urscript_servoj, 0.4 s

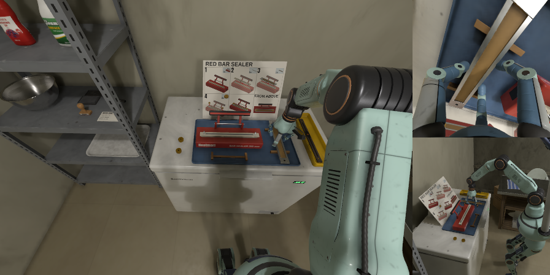R joints 14 40 85 3 46 -104, 539 -142 26, 1 0 -100, 3 100 0, 55, tips 0 -33 147, 31 19 148, -31 19 148. Torso joints 272. Base. Head 0 52. Camera 48 210 665, 62 0 -79, 0 -100 0
servoj([0.2499, 0.7049, 1.4904, 0.0488, 0.8018, -1.8188])
rq_move(157)
set_thumb([0.000, -0.033, 0.147])
set_index([0.031, 0.019, 0.148])
set_middle([-0.031, 0.019, 0.148])
set_torso([0.272])
set_base([0.000, 0.000, 0.0000])
set_head([0.0003, 0.9065])

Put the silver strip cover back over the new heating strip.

servoj([0.2501, 0.6736, 1.4959, 0.0482, 0.8277, -1.8176])
rq_move(183)
set_thumb([0.000, -0.025, 0.144])
set_index([0.031, 0.016, 0.147])
set_middle([-0.031, 0.016, 0.147])
set_base([0.000, 0.000, -0.0001])
